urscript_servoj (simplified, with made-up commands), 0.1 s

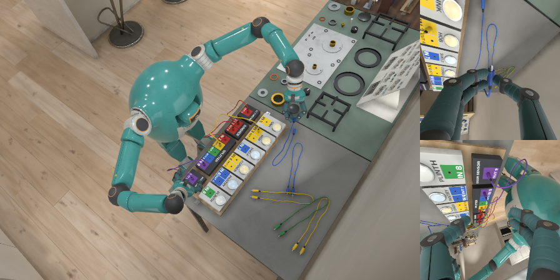R joints 64 78 -21 93 135 -107 -144, 395 -273 197, -36 61 -70, -93 -25 26, 69, tips 0 -44 145, 12 42 147, -12 43 147. L joints 129 73 -98 83 -57 66 51, 608 212 239, 30 -35 -89, 92 36 17, 6, tips 0 13 145, 12 -10 146, -12 -10 146. Torso joints 441. Base. Camera 920 -509 1475, -39 30 -87, 77 62 -13
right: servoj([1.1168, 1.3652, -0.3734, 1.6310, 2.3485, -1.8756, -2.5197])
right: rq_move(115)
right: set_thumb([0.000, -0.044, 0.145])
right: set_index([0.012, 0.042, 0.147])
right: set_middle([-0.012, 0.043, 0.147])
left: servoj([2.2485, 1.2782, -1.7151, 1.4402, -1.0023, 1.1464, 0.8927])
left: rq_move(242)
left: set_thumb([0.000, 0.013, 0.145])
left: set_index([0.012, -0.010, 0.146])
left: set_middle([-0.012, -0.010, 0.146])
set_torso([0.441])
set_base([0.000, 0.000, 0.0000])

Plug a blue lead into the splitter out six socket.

right: rq_move(114)
right: set_thumb([0.000, -0.043, 0.145])
left: servoj([2.2459, 1.3171, -1.5959, 1.4293, -0.9884, 1.1465, 0.5480])
left: rq_move(255)
left: set_thumb([0.000, -0.003, 0.138])
left: set_index([0.012, 0.002, 0.140])
left: set_middle([-0.012, 0.002, 0.140])
set_base([0.000, 0.000, 0.0004])
